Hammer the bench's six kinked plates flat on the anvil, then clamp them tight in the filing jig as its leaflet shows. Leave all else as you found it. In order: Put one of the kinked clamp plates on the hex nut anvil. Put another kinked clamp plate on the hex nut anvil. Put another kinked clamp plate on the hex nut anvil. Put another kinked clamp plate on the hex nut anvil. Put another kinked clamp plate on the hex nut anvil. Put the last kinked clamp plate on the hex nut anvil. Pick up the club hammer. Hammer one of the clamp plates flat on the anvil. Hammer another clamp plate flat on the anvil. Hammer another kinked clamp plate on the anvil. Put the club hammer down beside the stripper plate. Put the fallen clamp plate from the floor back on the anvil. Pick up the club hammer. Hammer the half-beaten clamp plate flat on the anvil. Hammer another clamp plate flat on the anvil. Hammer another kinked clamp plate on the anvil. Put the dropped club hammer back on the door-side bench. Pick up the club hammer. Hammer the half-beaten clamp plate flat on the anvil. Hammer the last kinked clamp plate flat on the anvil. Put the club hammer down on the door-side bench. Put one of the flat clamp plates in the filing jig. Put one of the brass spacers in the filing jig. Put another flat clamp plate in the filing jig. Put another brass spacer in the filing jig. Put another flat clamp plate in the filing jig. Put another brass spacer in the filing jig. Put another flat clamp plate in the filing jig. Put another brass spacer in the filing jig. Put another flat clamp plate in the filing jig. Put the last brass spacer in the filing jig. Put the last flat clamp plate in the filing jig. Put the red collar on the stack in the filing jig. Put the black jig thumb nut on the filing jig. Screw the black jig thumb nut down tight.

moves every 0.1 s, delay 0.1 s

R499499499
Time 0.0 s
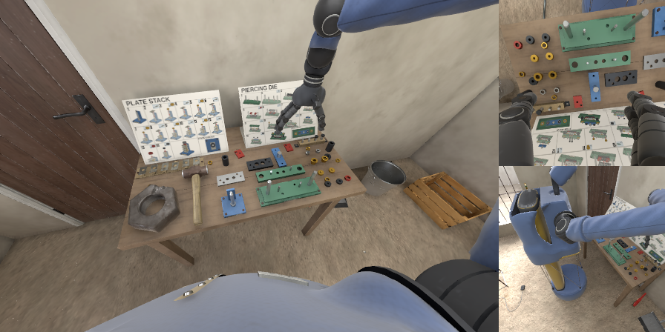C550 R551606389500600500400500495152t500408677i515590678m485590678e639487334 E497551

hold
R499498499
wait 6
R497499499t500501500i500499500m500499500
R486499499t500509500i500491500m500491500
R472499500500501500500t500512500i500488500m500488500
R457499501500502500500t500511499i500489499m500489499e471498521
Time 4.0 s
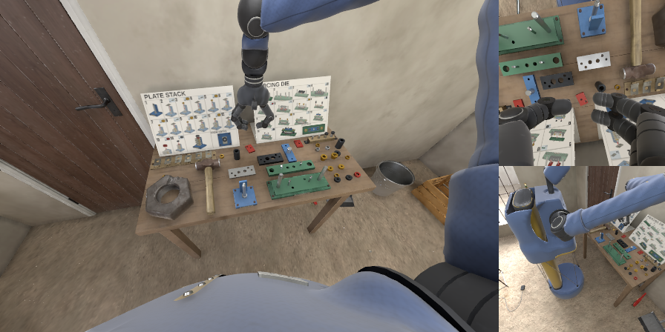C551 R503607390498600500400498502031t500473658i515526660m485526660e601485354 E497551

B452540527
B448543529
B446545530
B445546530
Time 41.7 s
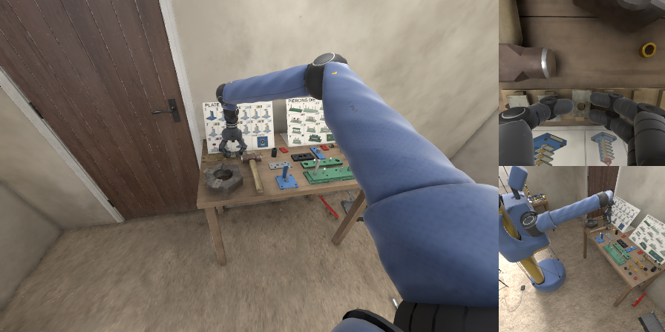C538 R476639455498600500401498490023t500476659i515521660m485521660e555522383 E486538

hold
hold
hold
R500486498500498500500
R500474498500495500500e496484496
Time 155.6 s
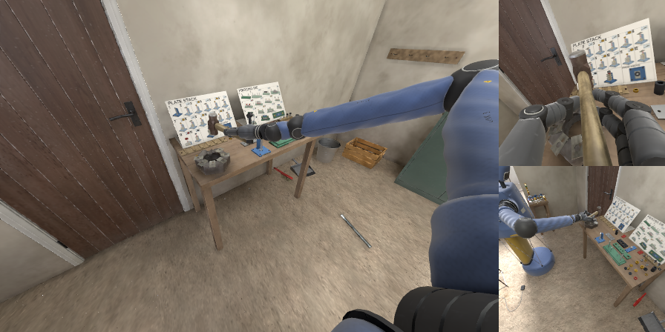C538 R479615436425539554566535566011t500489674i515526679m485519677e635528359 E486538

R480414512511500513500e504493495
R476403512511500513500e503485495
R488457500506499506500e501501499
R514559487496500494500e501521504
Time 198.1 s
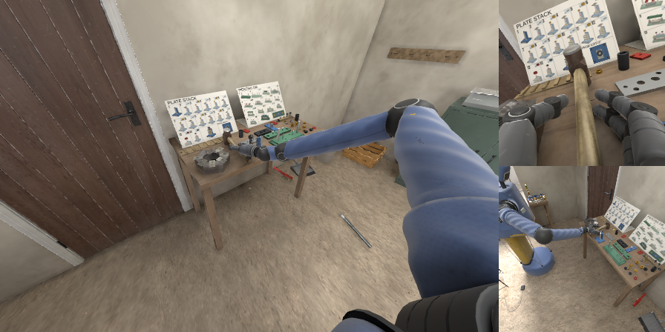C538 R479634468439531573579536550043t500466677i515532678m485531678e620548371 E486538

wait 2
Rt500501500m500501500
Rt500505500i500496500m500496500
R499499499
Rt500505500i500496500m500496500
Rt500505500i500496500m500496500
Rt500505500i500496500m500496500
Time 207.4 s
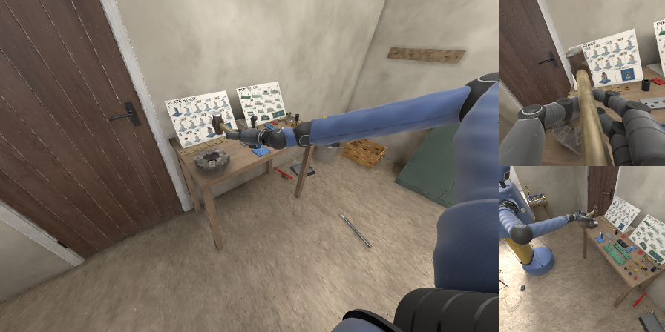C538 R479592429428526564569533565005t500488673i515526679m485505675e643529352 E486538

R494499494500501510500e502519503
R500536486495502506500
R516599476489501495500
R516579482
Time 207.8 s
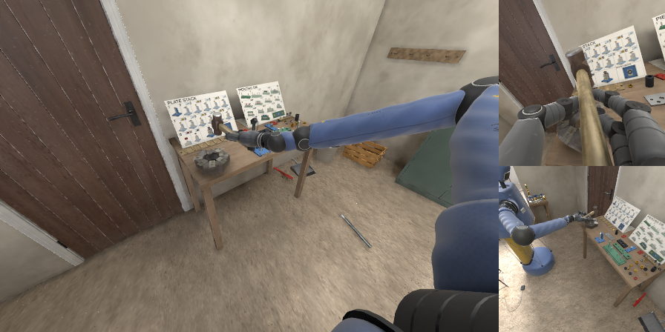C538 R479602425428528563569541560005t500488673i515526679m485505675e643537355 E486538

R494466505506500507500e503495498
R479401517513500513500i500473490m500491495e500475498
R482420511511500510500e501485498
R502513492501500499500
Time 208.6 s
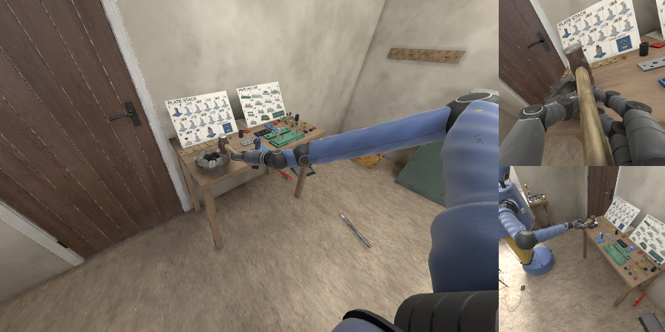C538 R482617422429533562570541558003t500489673i515528679m485503673e643540353 E486538

R482419510511500510500e496475500
R501510493501500499500e501503500
R522598480491500490500
R519579485
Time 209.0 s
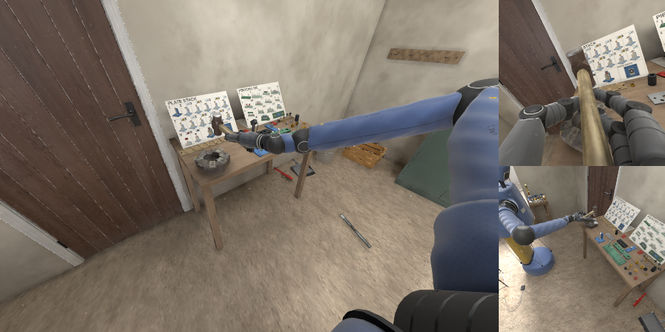C538 R479603426428528563568541560003t500490672i515528680m485504674e643537355 E486538

R492461507507500507500e503495499
R476398517513500512500e498474499
R480417511512500510500e501483498
R494474499e503503499
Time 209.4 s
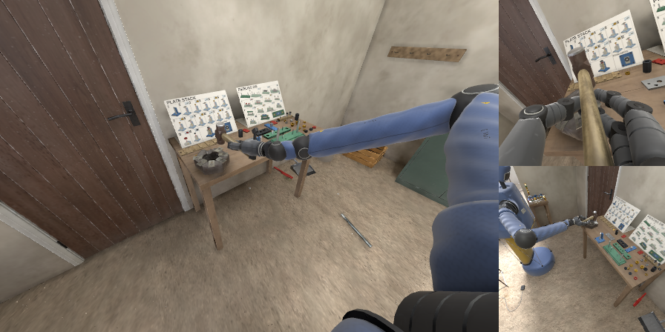C538 R477594427427522564567542562003t500490672i515528680m485504674e642532354 E486538

Re505509498
R500491501e503507500
Re503509500
Re503509500
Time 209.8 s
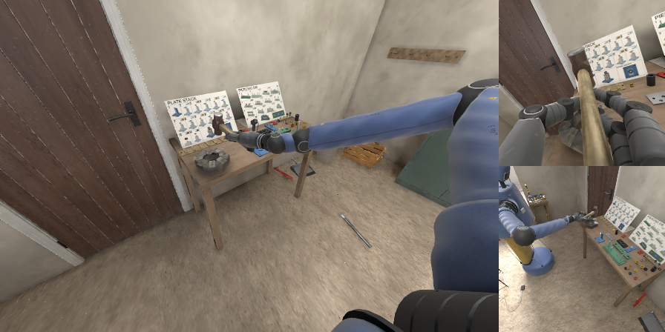C538 R477594427427522564567542562003t500491672i515529680m485504674e642532354 E486538

Re503509500
Re503509500
R498497507503500502500e499507503
R498500523502502501500e494505507
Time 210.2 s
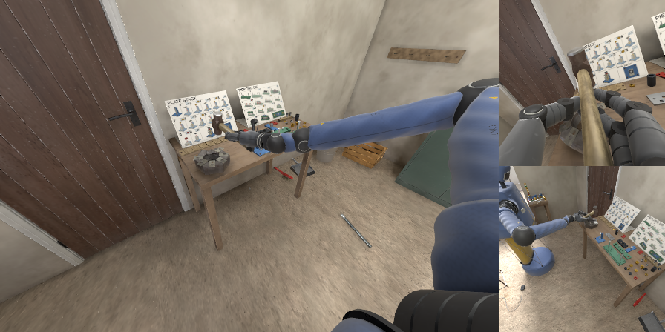C538 R477593427427522564567542562003t500490672i515529680m485504674e642532354 E486538

R497502540501504500500e486502512
R496505552500506498500e477500517
R495504557500508497500e471495520
R496506559500509497500e468496521
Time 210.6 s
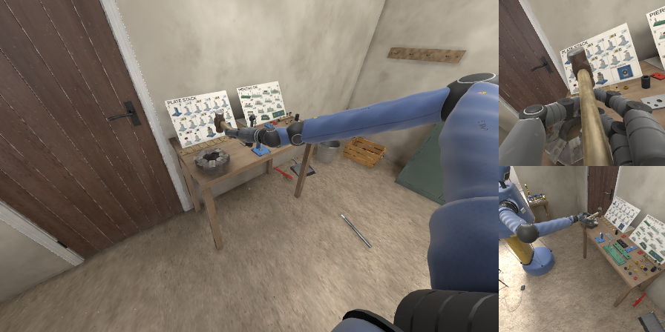C538 R476597449433529568573541555003t500490672i515529680m485504674e632528360 E486538

R497514553500508498500e471507520
R498527543501506499500e475519519
R499541527e480528517
R500547512504501501500e487534513
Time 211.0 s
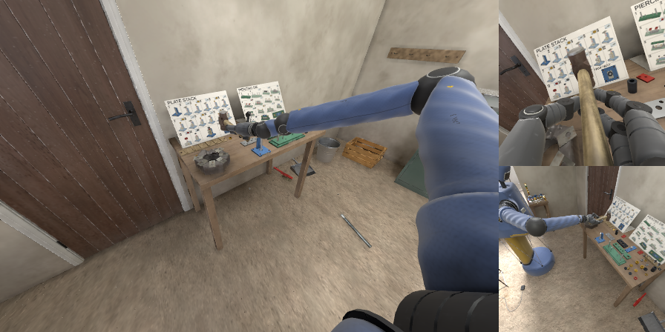C538 R475610468439534572579540547003t500490672i515529680m485504674e621531368 E486538

R500545502504501501500e491535510
R500538498e493532508
R499527497e494528506
R500519497e497521504
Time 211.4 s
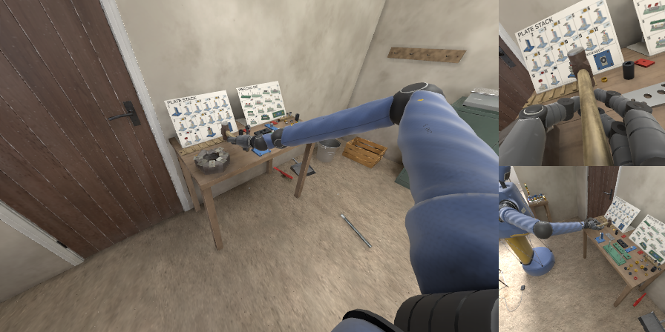C538 R475627469440535572579539547003t500490672i515529680m485504674e617541371 E486538

R500510498e500516502
Re501510500
Re502509500
Re502507500
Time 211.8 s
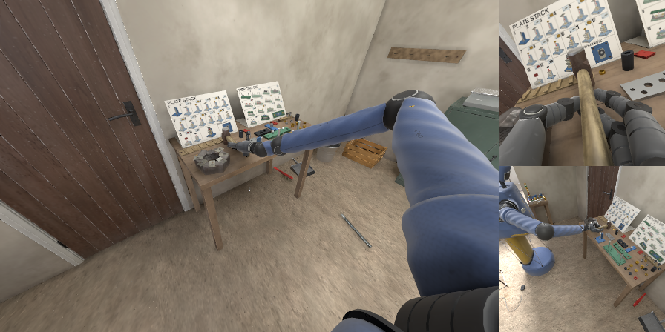C538 R476631469440535572579539547003t500490672i515529680m485504674e616543372 E486538

Re502507500
Re502507500
Re502507500
R499499499500500499500t500508496i500484496m500496498e501508500
Rt500501500i500499500m500499500
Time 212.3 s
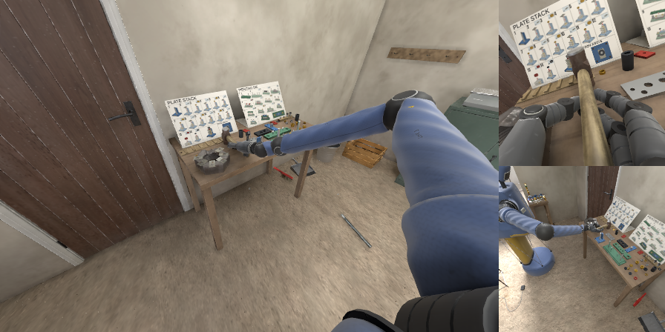C538 R476631469441536572580539546003t500490672i515529680m485504674e617543372 E486538

R499499499t500499500i500501500m500502500
Rt500497500i500502500m500503500
Rt500496500i500503500m500504500
Rt500489502i500506499m500515502
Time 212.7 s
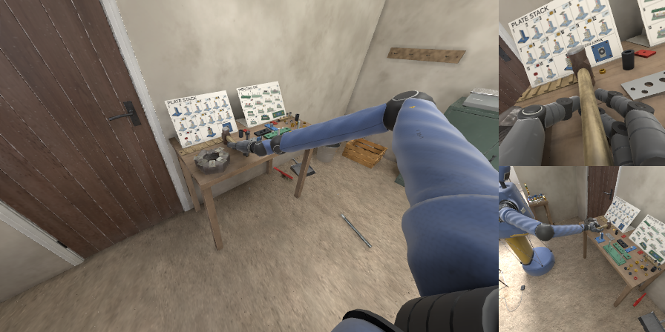C538 R475631469441536572580538547011t500486673i515533680m485507674e617544372 E486538

Rt500479503i500513498m500531503
Rt500480503i500508498m500533503
R499500498501500500500t500486502i500502499m500529501
Rt500493501i500495500m500509501
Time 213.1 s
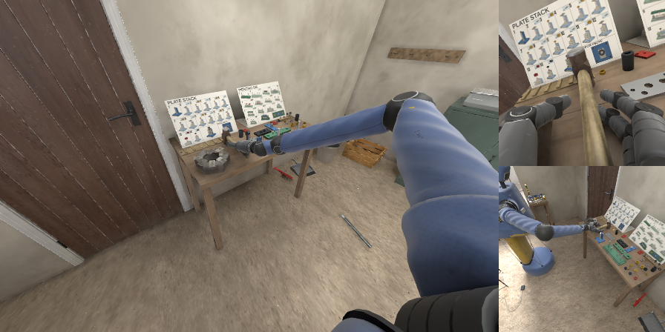C538 R475631469440535572580538547051t500466676i515541678m485539677e617544372 E486538

Ri500494500m500498501
R500498499m500493501
hold
hold
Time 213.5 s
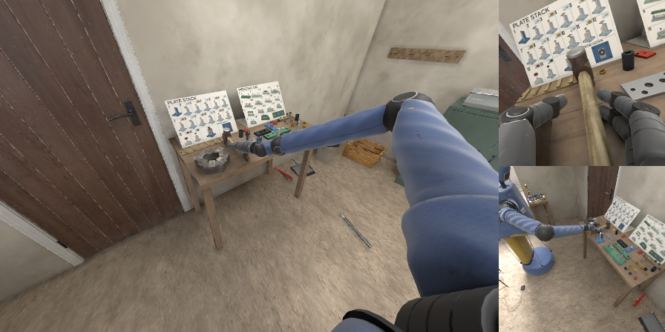C538 R475631469440535572580538547050t500464676i515536678m485536678e617544372 E486538

hold
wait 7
R506501495503499500500t500502500i500498500m500498500
R512504492505499500500t500510498i500492498m500492498
R514505492505499500500t500503499i500497499m500497499
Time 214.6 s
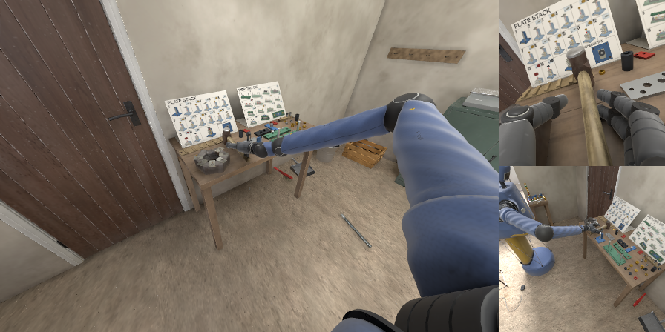C538 R478632468440533573579536549045t500466676i515533678m485534678e619546371 E486538

R510504494t500511497i500491498m500491498
R504502496502499501500t500496501i500502501m500501501
Rm500502501
hold
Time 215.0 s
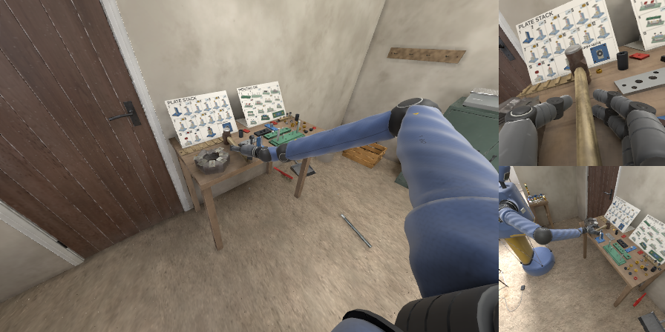C538 R480633466439530573578536551041t500467676i515532678m485531678e622548370 E486538

R500498499
hold
hold
Rt500504500i500495500m500495500
hold
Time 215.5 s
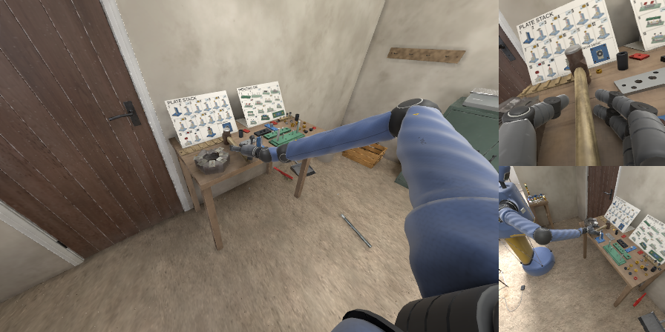C538 R481633466439530573578536551044t500466676i515532678m485532678e622548370 E486538

Ri500495500
Rt500504500i500495500m500495500
Ri500495500m500495500
Rt500504500i500495500
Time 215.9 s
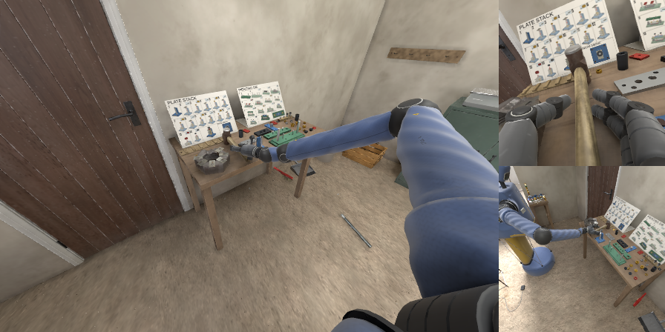C538 R481633466439530573578536551032t500471676i515526678m485526678e622548370 E486538

Rt500504500i500495500m500495500
Ri500495500m500495500
Rt500504500i500495500
Rt500504501i500495500m500501500
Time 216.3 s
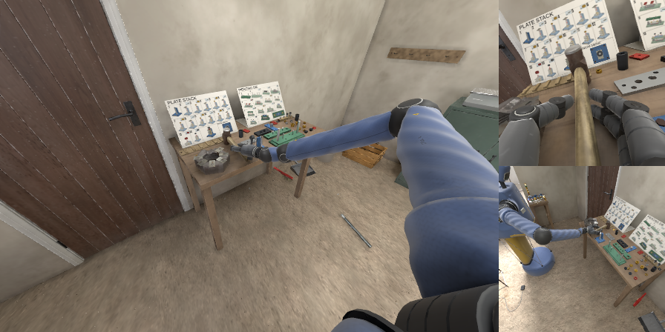C538 R481633466439530573578536551022t500476676i515520678m485521678e622548370 E486538

Ri500495500m500501500
Rt500500499i500499500m500498500
Rt500503498i500497498m500495499
hold
Rt500504499
Rt500504499i500496499
Rt500505499m500496499
hold
Ri500495499
Rt500505498
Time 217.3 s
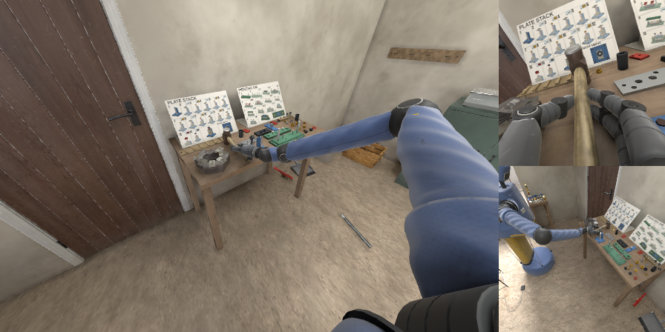C538 R481633466439530573578536551018t500478676i515518678m485519678e622548370 E486538

Rm500495498
Ri500495498
Rt500506498
R499499499
R499501499
R499501499i500495498
Rm500496499
R500500499t500507497i500494498
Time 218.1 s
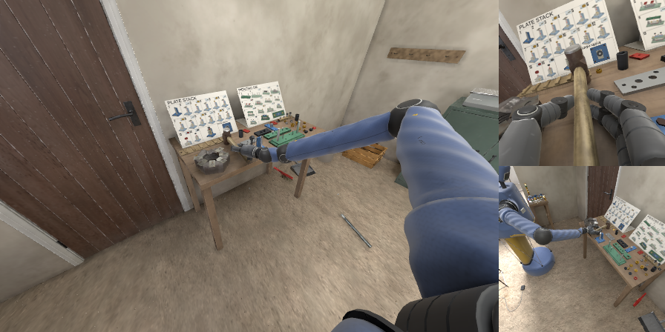C538 R480634466439530573578536551017t500478676i515517677m485518677e621549370 E486538

Rt500507498
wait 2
R499501499
R499502499
R500502499
hold
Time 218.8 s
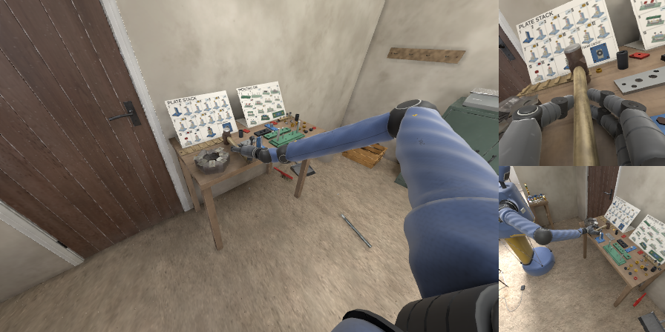C538 R481634466439529573578536551016t500478676i515517678m485516677e621549370 E486538

hold
Ri500495499m500497499
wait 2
Rt500513495i500489496m500494498
Rt500521491i500482493m500488495
Rt500525488i500479491m500486493
Rt500525488i500478491m500486494
hold
Rt500524489i500477491
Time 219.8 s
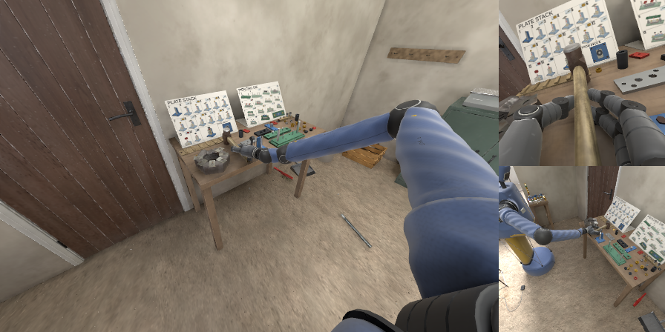C538 R481635466439529573578536551011t500480675i515518678m485512676e621549370 E486538

R499497498
R499486499
R499471499499498500500e506482496
R500453499499497500500e511473492
R499439497501496501500e512471490
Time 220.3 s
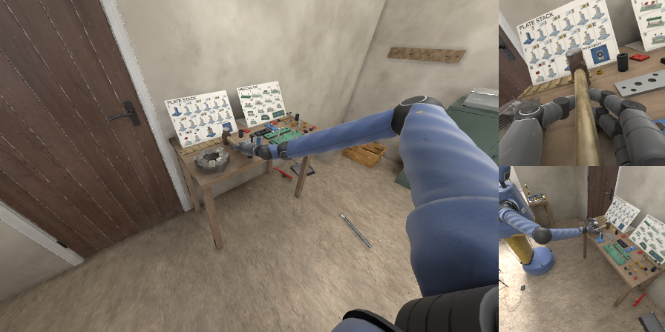C538 R481628465438533571578536551011t500482675i515520679m485513676e624543367 E486538

R498430492502496503500
R497434485502495504500
R497445473503495504500
R496458462503494504500e522494484
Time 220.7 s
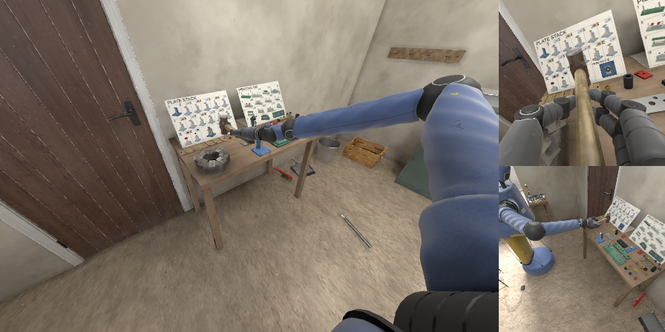C538 R481604460434534567575538555011t500482675i515520679m485513676e631530362 E486538

R496468453503494505500e521496484
R495473451503495505500
R495478453503496504500
R496480459503497504500
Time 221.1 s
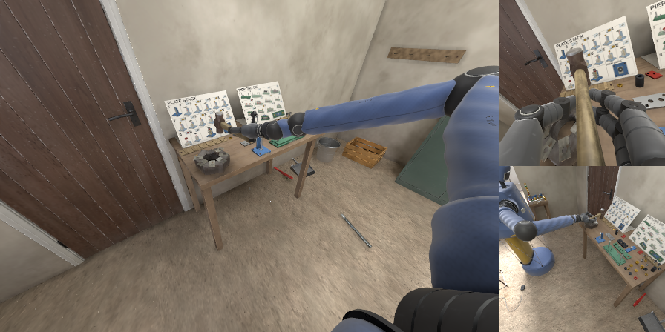C538 R479595441429534562570539559011t500483675i515520679m485513676e639526355 E486538

R496483467
R496486474504498504500i500476490m500485493e511508493
R497489485e507508496
Re505509498
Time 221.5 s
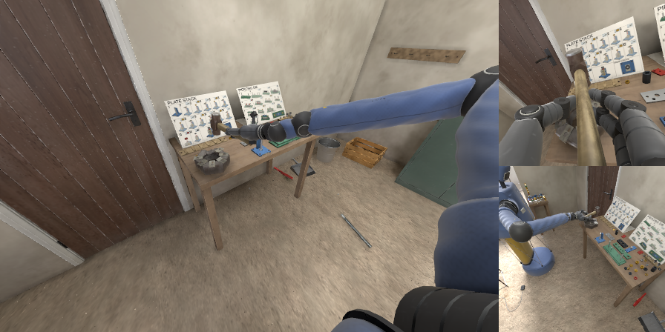C538 R479591430428533561569540561011t500483675i515520679m485513676e642525352 E486538

hold
hold
R499495498504500505500
R499495498505500505500
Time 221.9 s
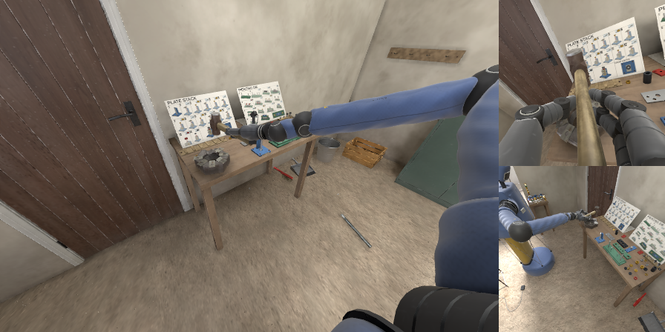C538 R479591430427532561568540561011t500483675i515520679m485513676e642525352 E486538

R499496498505499505500
hold
hold
R498495498504500504500
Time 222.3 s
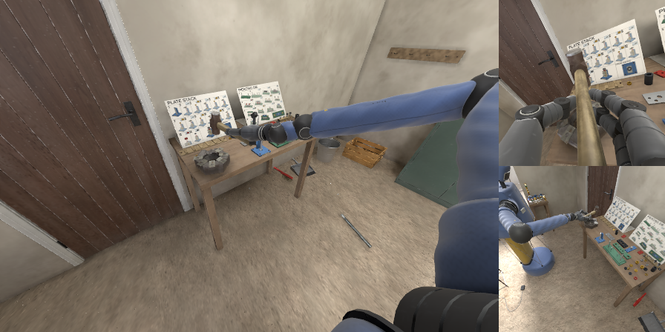C538 R479591430426530561568540562011t500483675i515520679m485513676e643526352 E486538

hold
R499497496506501504500
R501499492509502505500
R501501489511503506500
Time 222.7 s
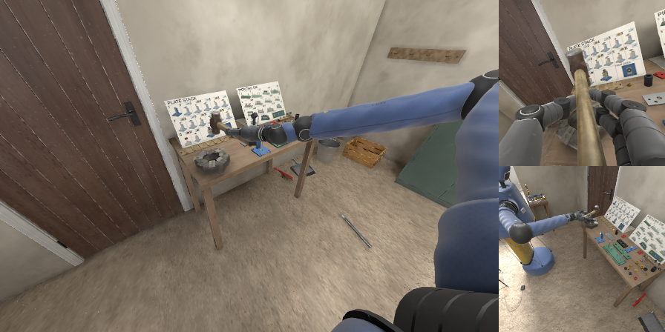C538 R479591429427527563568539562011t500483675i515520679m485513676e643528352 E486538

R501501490512503506500
R500499492510502505500
hold
R506532491500500499500
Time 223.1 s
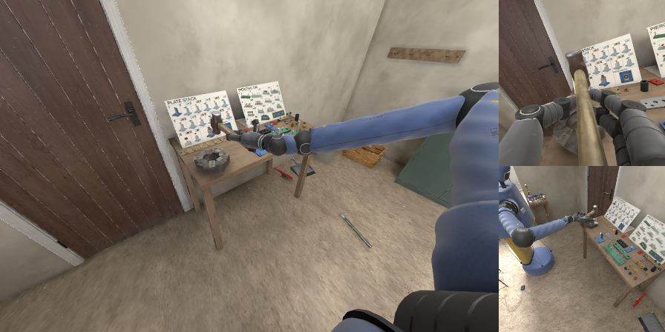C538 R480592427429520567569535563011t500483675i515520679m485513676e644534353 E486538

R519597480491500491500
R516580483493500493500
R493466505506500507500
R479400516513499513500
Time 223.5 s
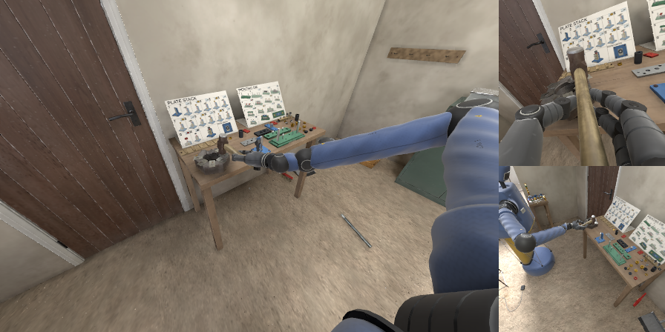C538 R481604425430525567571535561011t500485674i515522679m485516677e645543352 E486538

R483420510511499511500e495466501
R502514492501500500500
R519597481491500491500
R517579485493500493500
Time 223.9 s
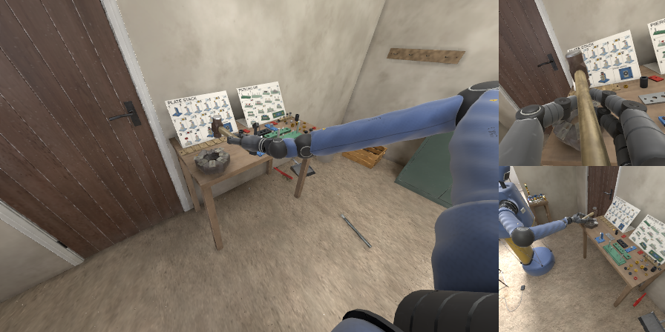C538 R485617422431533565572534560010t500485674i515522679m485514677e644537354 E486538

R494464506507500507500
R479399516513500513500
R483419510511500510500e499476499
R502512492501500500500
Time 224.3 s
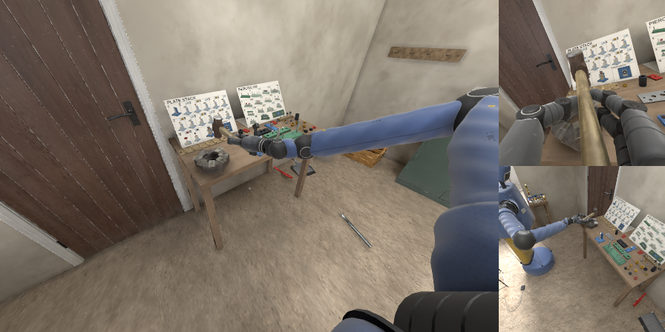C538 R480592426429520567569535563011t500485674i515522680m485515677e644534353 E486538

R520597481492500491500
R517579485
R493462507507500507500
R478398516513500513500
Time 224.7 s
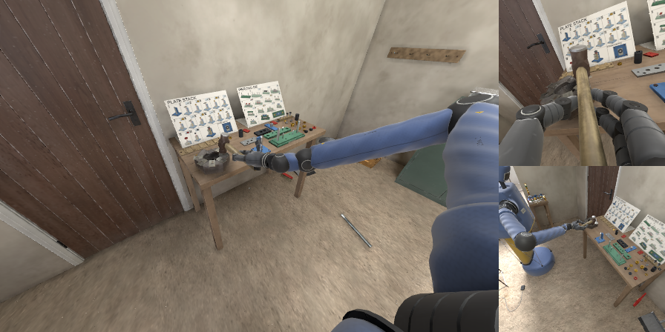C538 R482604425430525567571535561011t500486674i515523680m485516677e644540352 E486538

R482419510511500510500i500472489m500480492e498475500
R502512492501499500500
R520597481492500491500
R518580485
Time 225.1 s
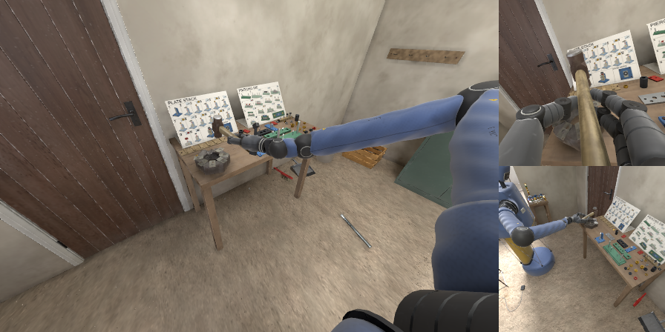C538 R484610424430529566572534561011t500485674i515522680m485515677e644538354 E486538

R494464506506500507500
R478398516513500513500
R481417510e498474500
R501510492501499500500
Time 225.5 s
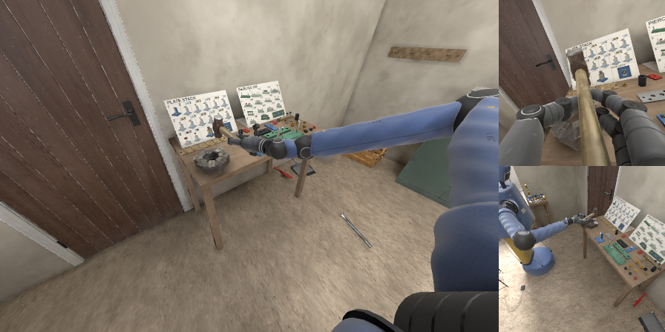C538 R480593426429520567569535563009t500486674i515522680m485513677e644534353 E486538

R520595481492500491500
R517578485
R493463506507500507500
R478398517513500513500
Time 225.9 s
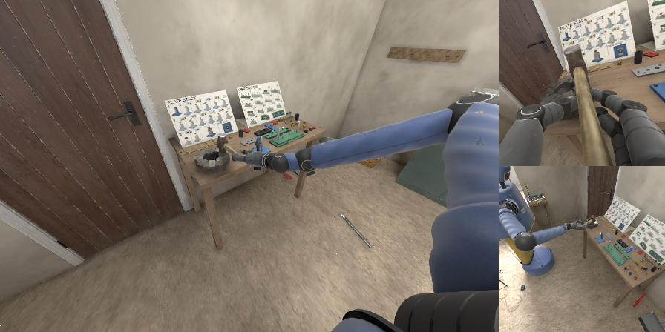C538 R483612423430529566572534561008t500486673i515523680m485512676e644540352 E486538

R482417510511500511500e498474500
R501510492501499501500
R520594481492500491500
R517577485m500487494
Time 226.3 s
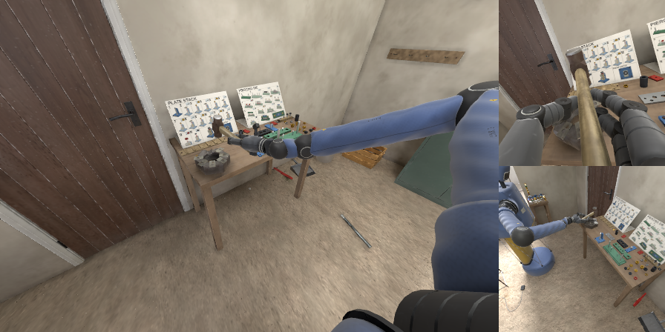C538 R484610424430529566572534561008t500486674i515523680m485511676e644538354 E486538

R493463506507500507500
R478398517513500513500
R482416511511500511500
R502511492501500500500
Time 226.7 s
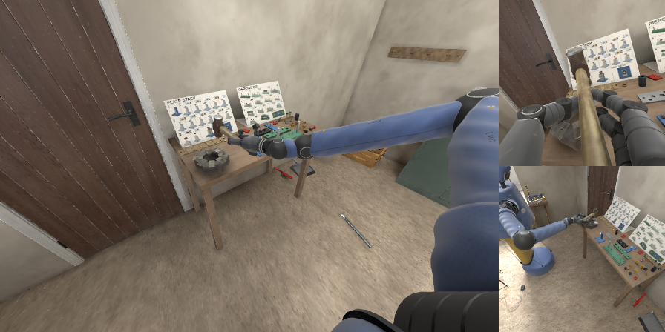C538 R480593427429520567570535563008t500487673i515524680m485510676e645536353 E486538

R520597480492500491500
R516576485
R492461506507499507500
R478397517513499513500e492456502
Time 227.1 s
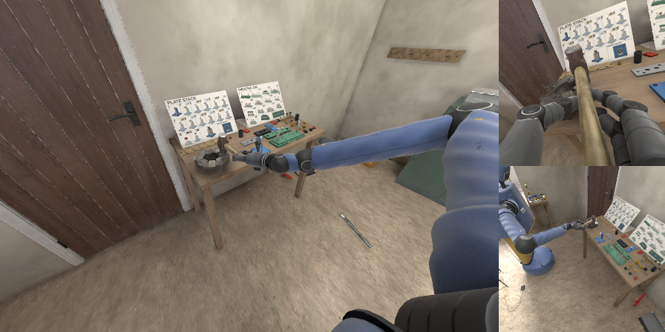C538 R483612423430529566572535561007t500487673i515525680m485511676e646545351 E486538

R482418510511500511500
R500505493502500501500
R519587482493500492500
R519581484
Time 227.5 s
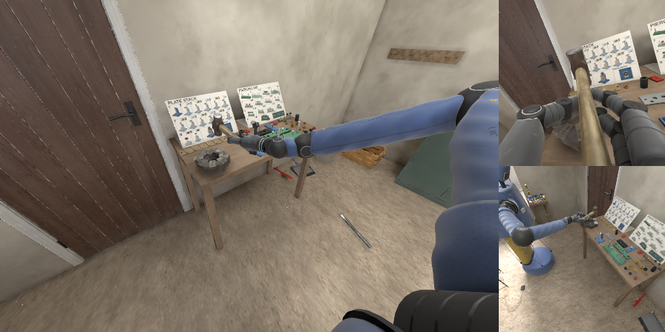C538 R484610424430529566572534561007t500487673i515524680m485509676e645538354 E486538

R494463507507500507500
R478399517513500513500
R481416510e496475500
R494475499e498486501
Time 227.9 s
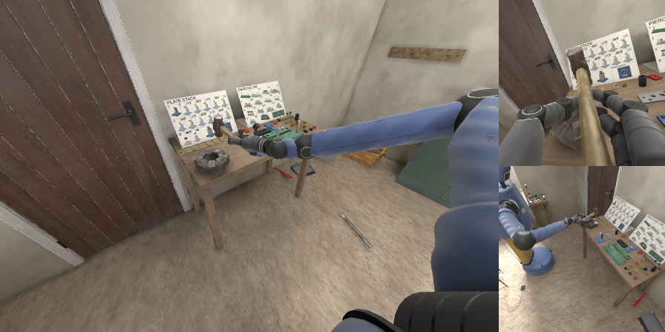C538 R480593426429520567569535563007t500487673i515525680m485510676e644534353 E486538

R499495500504500503500
Re504509499
Re504508499
Re504508499
